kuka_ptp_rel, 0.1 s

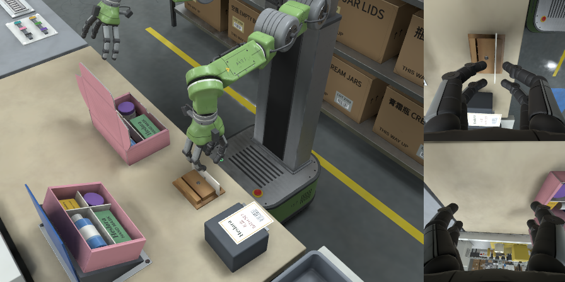R joints 9 -22 75 65 38 -114 -62, 562 -272 170, 42 -7 -91, 0 100 -7, 126, tips 19 -70 146, 18 71 147, -18 71 146, -18 -71 147. L joints 14 5 76 16 41 -120 27, 564 317 110, 0 0 -100, -100 0 0, 26, tips 18 21 146, 18 -21 147, -18 -21 146, -18 21 146. Torso joints 728. Base. Camera 1044 966 977, -43 -56 -70, -79 61 0

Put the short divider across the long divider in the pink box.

R: GRIP(125.7)
L: PTP_REL {A1 -0.03, A2 -0.17, A3 -1.07, A4 0.35, A5 -0.73, A6 1.29, A7 -0.45}
L: GRIP(26.4)
